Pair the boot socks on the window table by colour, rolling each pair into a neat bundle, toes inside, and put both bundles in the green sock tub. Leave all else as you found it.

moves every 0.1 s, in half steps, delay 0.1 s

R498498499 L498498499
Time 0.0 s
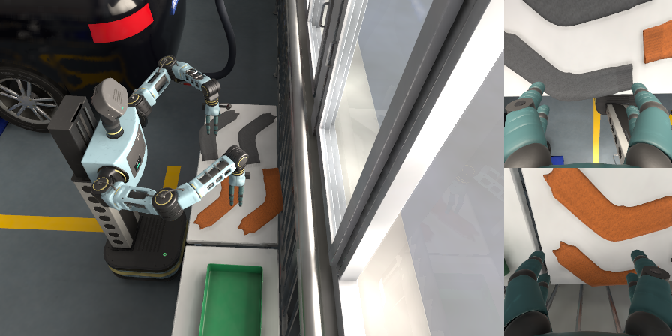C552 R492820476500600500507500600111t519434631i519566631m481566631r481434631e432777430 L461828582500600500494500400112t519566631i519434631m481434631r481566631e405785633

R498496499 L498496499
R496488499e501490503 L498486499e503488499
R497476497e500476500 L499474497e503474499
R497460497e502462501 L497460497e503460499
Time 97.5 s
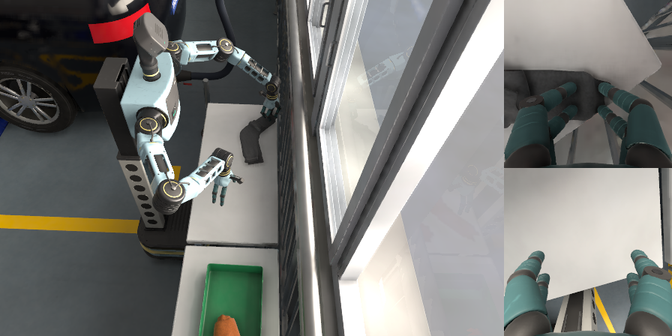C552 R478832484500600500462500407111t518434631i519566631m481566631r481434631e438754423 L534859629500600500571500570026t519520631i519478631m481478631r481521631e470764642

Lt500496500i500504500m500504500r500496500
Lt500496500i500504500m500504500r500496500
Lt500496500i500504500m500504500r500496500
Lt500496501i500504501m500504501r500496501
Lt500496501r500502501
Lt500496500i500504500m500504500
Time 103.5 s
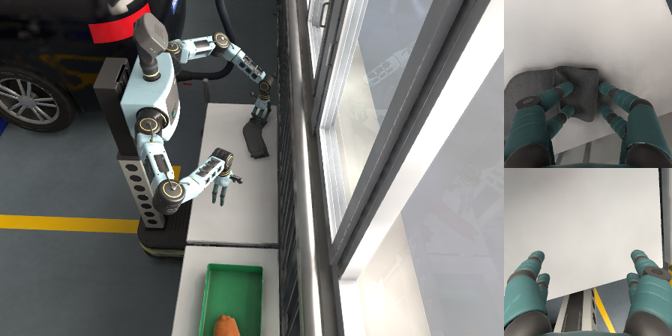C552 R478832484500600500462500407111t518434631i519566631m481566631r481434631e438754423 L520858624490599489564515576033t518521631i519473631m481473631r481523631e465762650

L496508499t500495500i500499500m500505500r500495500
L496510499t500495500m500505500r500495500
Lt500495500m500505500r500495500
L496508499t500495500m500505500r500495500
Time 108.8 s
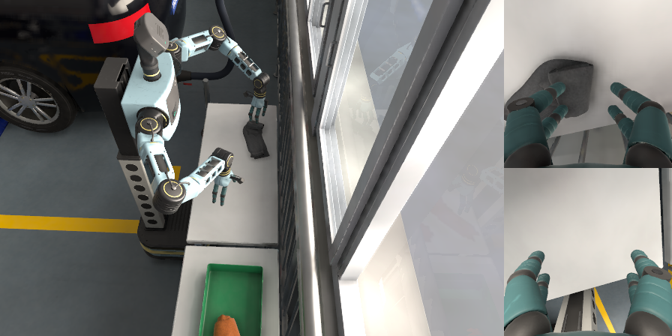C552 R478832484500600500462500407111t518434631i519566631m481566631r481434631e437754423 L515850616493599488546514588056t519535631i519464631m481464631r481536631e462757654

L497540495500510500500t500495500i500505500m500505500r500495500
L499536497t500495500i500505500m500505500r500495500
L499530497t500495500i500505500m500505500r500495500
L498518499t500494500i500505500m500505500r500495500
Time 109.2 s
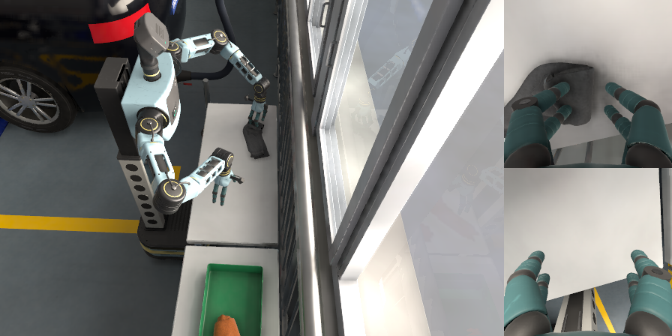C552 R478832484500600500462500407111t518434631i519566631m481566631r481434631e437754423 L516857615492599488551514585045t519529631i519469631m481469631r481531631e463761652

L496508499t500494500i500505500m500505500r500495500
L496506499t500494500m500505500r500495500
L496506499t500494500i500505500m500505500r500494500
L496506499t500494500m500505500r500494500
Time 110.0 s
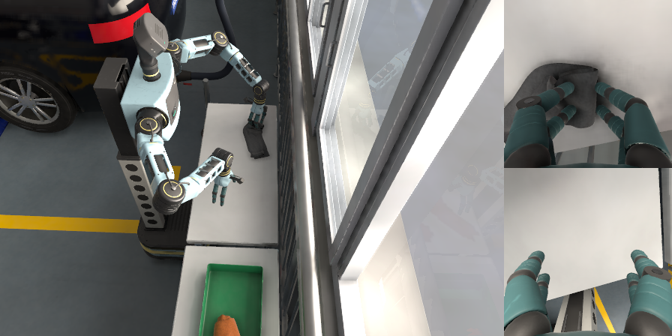C552 R478832484500600500462500407111t518434631i519566631m481566631r481434631e438754423 L515858614492599488551515585026t519515632i519473630m481475631r481518631e463761652

Lt500494500i500499501r500494500
L496506499t500494500r500494500
L496506499t500494500r500494500
Lt500494500r500494500
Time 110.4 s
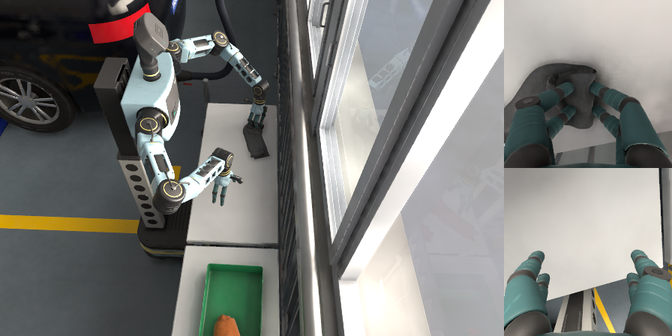C552 R478832484500600500462500407111t518434631i519566631m481566631r481434631e438754423 L515858614492599488551515585018t519508632i519474630m481474631r481512631e463761652

Lt500494500i500498501r500494500
Lt500495499r500494499
Lr500493499
Lr500494499
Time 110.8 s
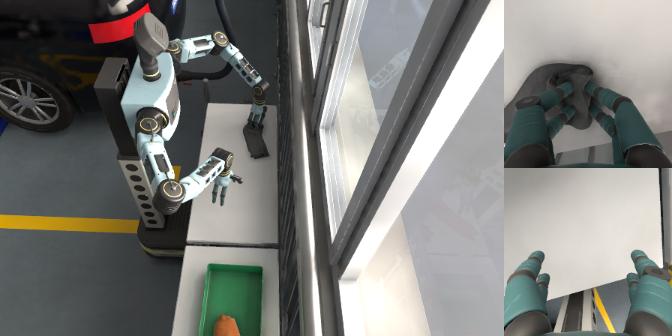C552 R478832484500600500462500407111t518434631i519566631m481566631r481434631e438754423 L515858614492599488551515585013t519502632i519473630m481474631r481506632e463761652

L496504499503500499500t500496498i500504500m500504500r500495498
L494490492513496492500t500490495i500514497m500514497r500487493
L492474485524490484500t500485492i500522494m500523493r500480488e506468502
L492460479533484481500t500486491i500523492m500524491r500479486
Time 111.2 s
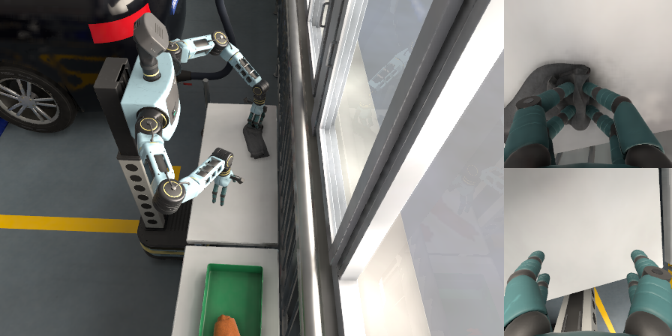C552 R478832484500600500462500407111t518434631i519566631m481566631r481434631e437754423 L514857613495599492550510586006t519498630i519476630m481477630r481501630e464759652

L492452472538478480500t500488492i500522492r500480487
L489454461541466484500i500522492
L488460452542456486500t500488493
L488472446538450487500
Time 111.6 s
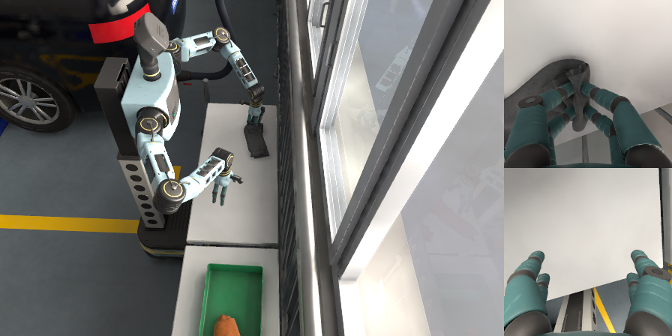C552 R478832484500600500462500407111t518434631i519566631m481566631r481434631e437754423 L513850608504599515536485592004t519497629i519477630m481478630r481500629e469754647

L488486444533450487500
L490502444530448491500
L490514446528448496500m500521492
L490520453525454500500
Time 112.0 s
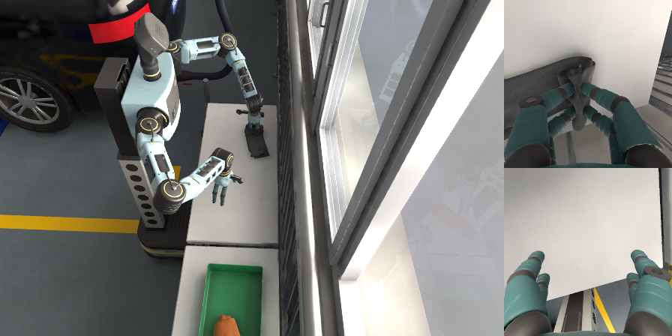C552 R478832484500600500462500407111t518434631i519566631m481566631r481434631e437754423 L512848599502593536504464593004t518498630i519478630m481479630r481500629e477758633

L491522462520464502500
L493514475513476500500
hold
hold
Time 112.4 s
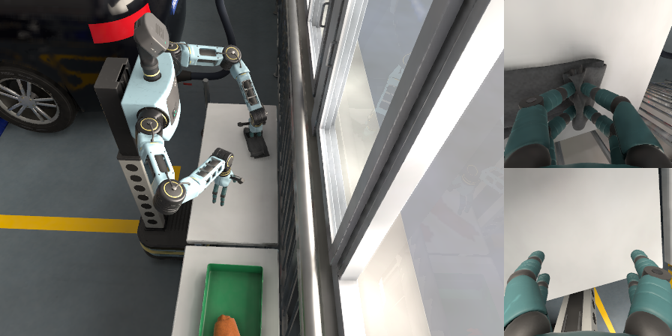C552 R478832484500600500462500407111t518434631i519566631m481566631r481434631e437754423 L511851592492588546485453587004t518498630i519478630m481479630r481500629e480762622

hold
hold
L500494494498500499500e504490493
L502486488492500499500t500494496i500516495m500516495r500488493e504484499
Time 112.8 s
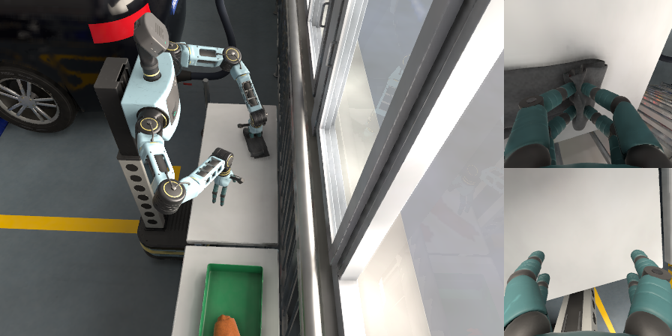C552 R478832484500600500462500407111t518434631i519566631m481566631r481434631e437754423 L511851592492588546485453587004t518498630i519478630m481479630r481500629e480762622

L501466490482500498500t500516501i500502499m500501499r500511500e497474530
L497450501470502497500t500534502i500488501m500487501r500533502
L497450522460512500500t500537501i500482501m500483501r500535501
L496466541453526504500t500527500m500483501r500531500
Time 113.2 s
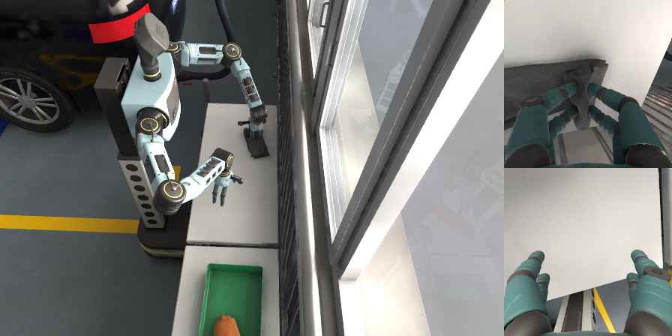C552 R478832484500600501462500407111t518434631i519566631m481566631r481434631e437754423 L511845591494593535485464592030t518520632i519474630m481474630r481518631e478756632

L495486557448538506500t500512499m500491500r500515499
L495502563444544505500i500497500
L495522563447546502500r500501500
L495536557452540499500
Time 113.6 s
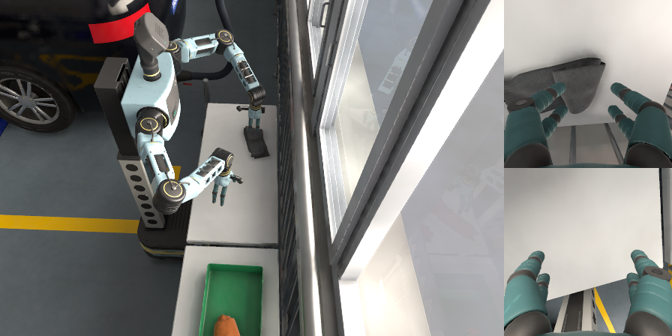C552 R478832484500600500462500407111t518434631i519566631m481566631r481434631e437754423 L510842598496600509505492600060t518538631i519462631m481462631r481538631e469755647

L496530539467526498500
hold
L499502504496504499500
hold
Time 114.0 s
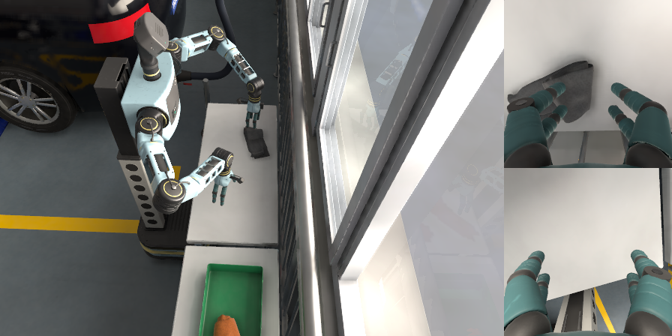C552 R478832484500600500462500407111t518434631i519566631m481566631r481434631e437754423 L510847605496599487523514596060t518539631i519462631m481461631r481538631e460757656

hold
hold
hold
L503516497500502500500t500495500i500505500m500505500r500495500
L506534494500506500500
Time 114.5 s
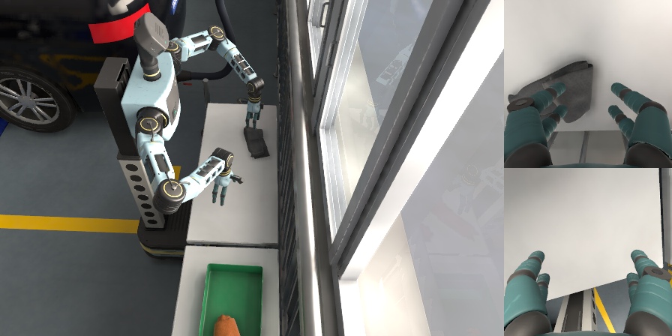C552 R478832484500600500462500407111t518434631i519566631m481566631r481434631e437754423 L510847605497599487524514596060t518538631i519462631m481462631r481538631e460757656

L507546492500506500500t500495500i500505500m500505500r500495500
L506546494500506500500t500495500i500505500m500505500r500495500
L503538497t500495500i500505500m500505500r500495500e514514481
L501530498t500495500i500505500m500505500r500495500
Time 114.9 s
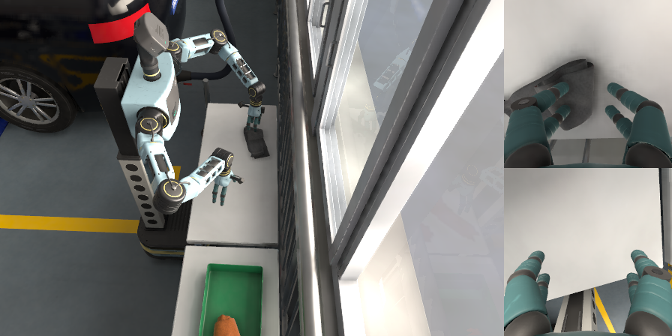C552 R478832484500600500462500407111t518434631i519566631m481566631r481434631e437754423 L511854604496599487527514595049t518533631i519467631m481467631r481533631e462761653

L498518499t500495500i500505500m500505500r500495500
L496510499t500495500i500505500r500495500
L496508499t500495500r500495500
L499508497t500495500i500505500m500504500r500495500
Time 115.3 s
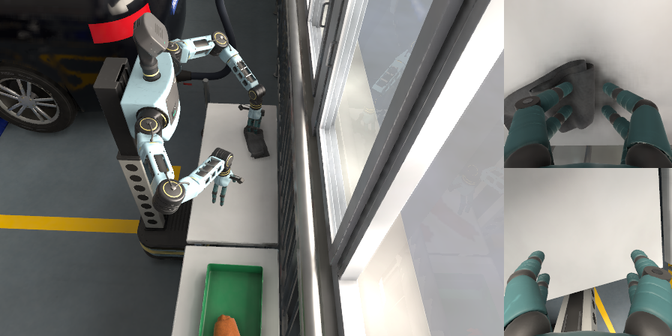C552 R478832484500600500462500407111t518434631i519566631m481566631r481434631e437754423 L511857603496599486527515595038t518526631i519472631m481469630r481528631e464762651

L497508497t500495500m500504501r500495500
L497508497t500495500i500505500m500504501r500495500
L497508497t500495500i500504500m500499501r500495500
L497508497t500495500i500504500r500495500
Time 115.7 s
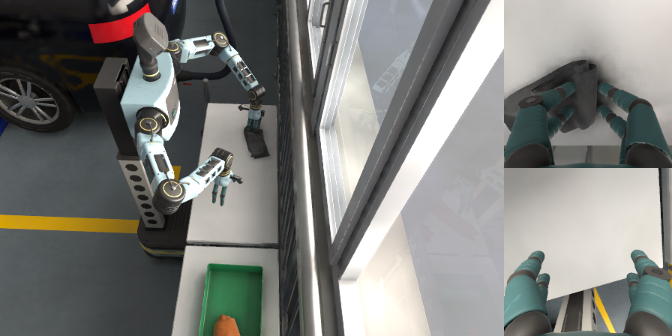C552 R478832484500600500462500407111t518434631i519566631m481566631r481434631e438754423 L511858603496599486528515595026t518519631i519477631m481472630r481521631e464762651

L497510497t500495500i500504500r500495500
Lt500495500i500504500r500495500
Lt500495500i500504500r500495500
Lt500495500i500504500r500495500
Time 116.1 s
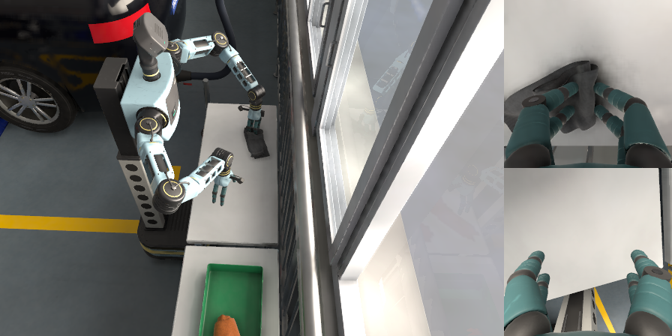C552 R478832484500600500462500407111t518434631i519566631m481566631r481434631e438754423 L511858602496599486527515595017t518513631i519480631m481473630r481516631e464762651

Lt500495500i500504500r500495500
L498508499t500495500i500502500r500495500
Lt500495500i500499500r500495500
Lt500495500r500495500
